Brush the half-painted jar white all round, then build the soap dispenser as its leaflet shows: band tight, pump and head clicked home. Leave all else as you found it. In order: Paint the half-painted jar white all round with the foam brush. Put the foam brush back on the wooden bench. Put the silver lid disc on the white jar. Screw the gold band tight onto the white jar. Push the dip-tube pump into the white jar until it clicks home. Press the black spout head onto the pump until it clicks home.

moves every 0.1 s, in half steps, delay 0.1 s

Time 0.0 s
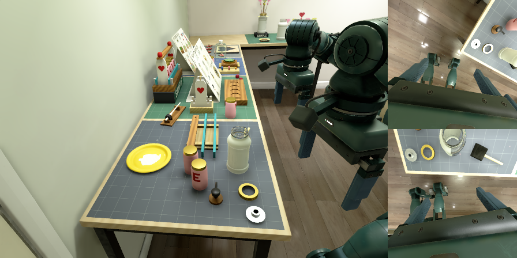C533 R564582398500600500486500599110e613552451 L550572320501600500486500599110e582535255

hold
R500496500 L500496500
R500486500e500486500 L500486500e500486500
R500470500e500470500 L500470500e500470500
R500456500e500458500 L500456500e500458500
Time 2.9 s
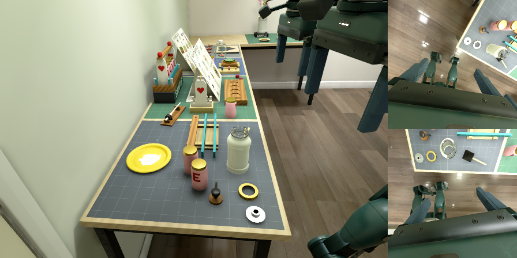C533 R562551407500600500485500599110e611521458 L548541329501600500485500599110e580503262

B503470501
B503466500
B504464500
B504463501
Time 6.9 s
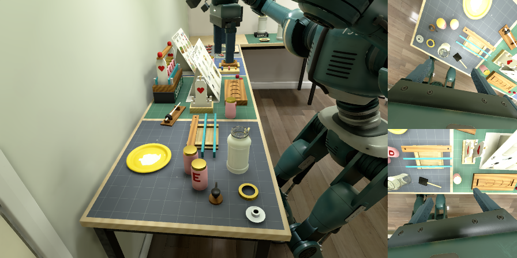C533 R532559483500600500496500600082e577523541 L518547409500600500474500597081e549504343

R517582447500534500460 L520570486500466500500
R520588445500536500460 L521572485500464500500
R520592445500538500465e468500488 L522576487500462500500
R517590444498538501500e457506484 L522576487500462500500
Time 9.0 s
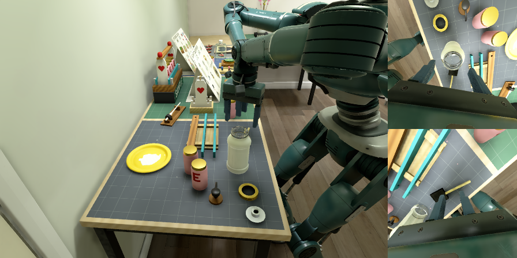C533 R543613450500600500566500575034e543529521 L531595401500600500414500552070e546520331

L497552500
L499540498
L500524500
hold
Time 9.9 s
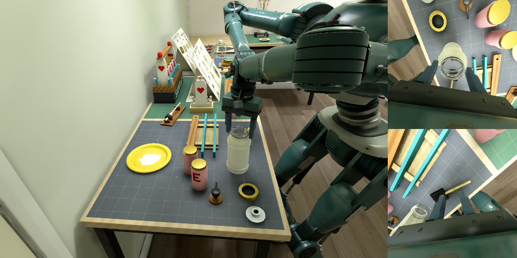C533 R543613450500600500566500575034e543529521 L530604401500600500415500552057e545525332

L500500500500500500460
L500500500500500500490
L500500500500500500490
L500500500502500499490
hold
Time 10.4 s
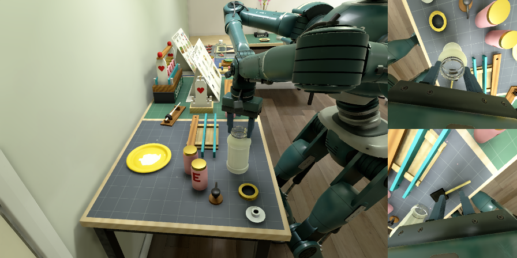C533 R543613450500600500566500575034e543529521 L530604401500600500415500552054e545525332

hold
L500500500500500500500
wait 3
R501512494500504500500 L500486500
R504524485500510500500 L500472500
R508542473503518500500 L498464501
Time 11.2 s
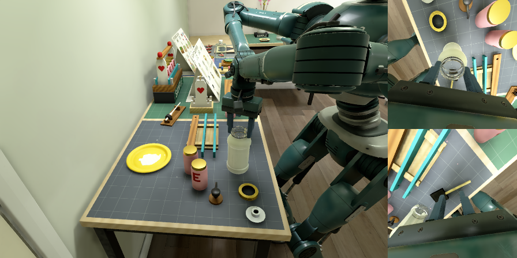C533 R543615449500600500569500573034e541530519 L530601401500600500415500552054e545524331

R509552467501522502500 L500466500
R508548470500520500500 L500478500
R505534479500520500500 L500490500
R503516491500548500500e491514487
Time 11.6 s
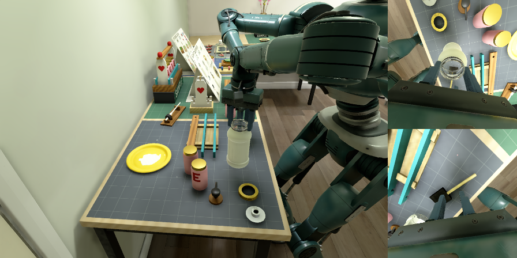C533 R545624443500600501577500563034e534536510 L530597401500600500415500552054e546522331

R500504497498582501500
R500500500500602503500
R501500502500604503500
R501500502498606501500e508518511
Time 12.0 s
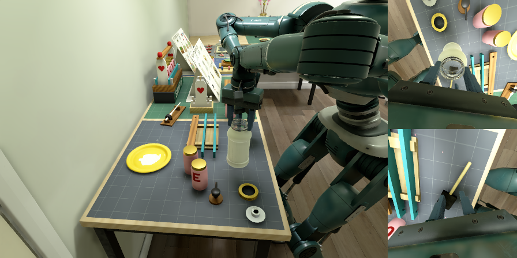C533 R545625442500600501600500501034e535541511 L530597401500600500415500552054e546522331

R501500502498598501500
R500500500500562500500
R500500500500524500500
hold
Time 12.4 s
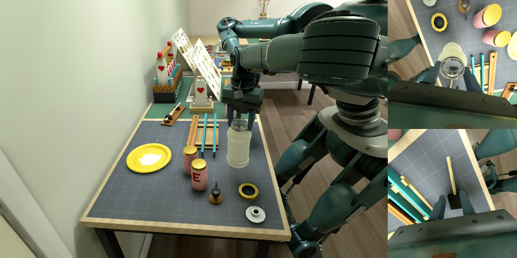C533 R545625442500600500590500456034e536543513 L530597401500600500415500552054e546522331

hold
R502512499500500500488
R503524498500502500500
R505540497500504500500
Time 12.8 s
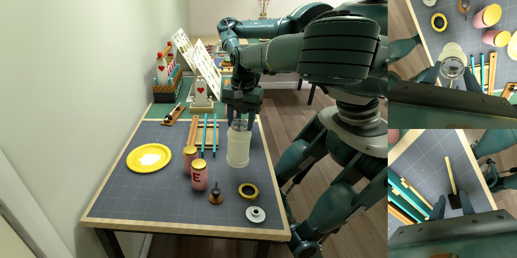C533 R545626442500600500589500455029e536544512 L530597401500600500415500552054e546522331

R505550497500506500500
R503552498
R502544499
R500530500
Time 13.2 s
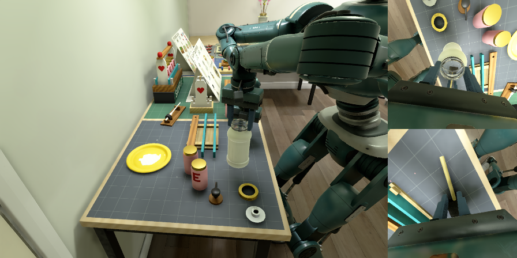C533 R546636441500600500588500452022e535551510 L530597401500600500415500552054e546522331

R501516502
R501508502
R500502500
hold
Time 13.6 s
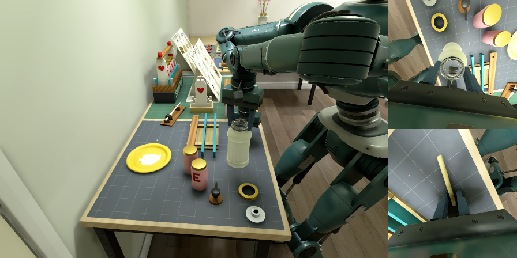C533 R546639442500600500588500452022e535552510 L530597401500600500415500552054e546522331

R500498500500500500478
hold
R500500500
hold
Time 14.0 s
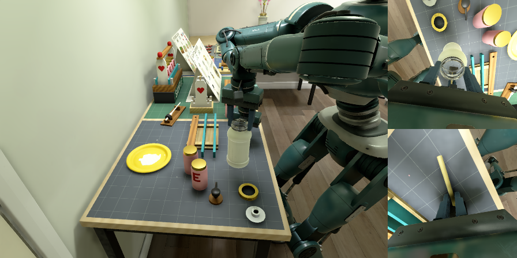C533 R546639442500600500588500452009e535552510 L530597401500600500415500552054e546522331

hold
hold
R500484500e497484500 L498486494500494500500
R497466500500502500500 L497472485500488500500
R489446495498510501500 L492448471500480500500
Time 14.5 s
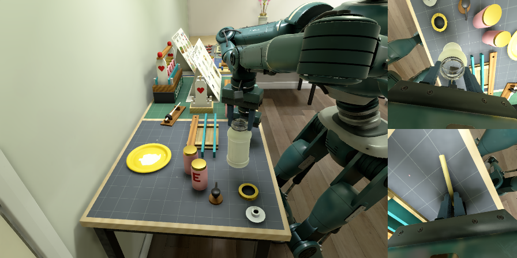C533 R546636442500600500588500452009e535549510 L530594400500600500413500549054e547520330

R480438492494520502500 L489432459500474500500
R469432490491530504500 L485420454500468500500e535456459
R463434489491536504500 L488422455498470501500e535458466
R459434487491538504500 L490438465498476501500e528468473
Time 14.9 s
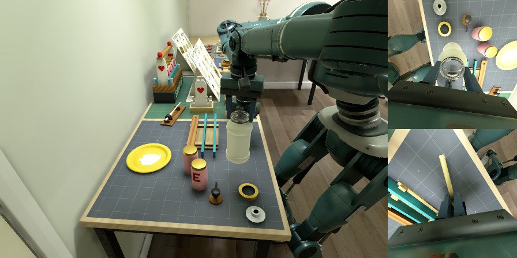C533 R541624440498600496579499439009e537543515 L528581392501600500405501532054e553512322

R459434487491538504500 L494462477500478500500e517480483
R459434487489536505500 L496484491500450500500e509484496
R459436487488536504500 L498494497500418500500e508480504
R458436488487538502500 L500498500500400500500
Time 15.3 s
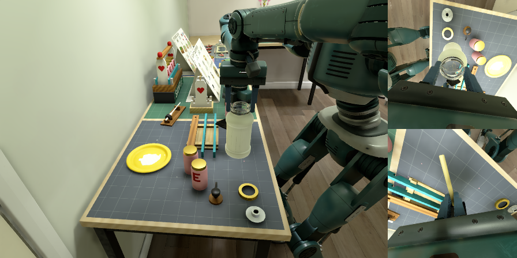C533 R533610437493599489560496420009e539538517 L527574388500600500400500503054e556508320

R460436489487538502500 L500498500500396500500
R460434489488536501500 L500500500498396501500
R459434487488536501500e505472504 L500498500498396501500e510472510
R459434487487536502500e505474504 L500498500501396502500
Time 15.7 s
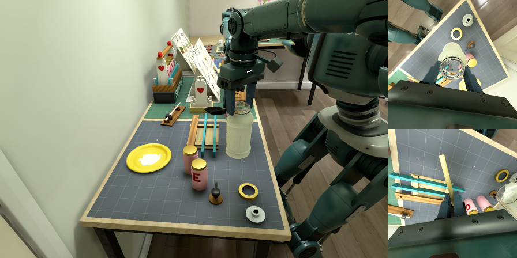C533 R523595434488598482533487407009e541533519 L527574388500600500431500427054e558504322

R460434489486536500500e506476501 L500498500501394502500
R460434489484536499500e504478499 L502500499500396500500
R459434487484536499500 L500498500500396500500
R459434487484536499500 L500498500500394500500
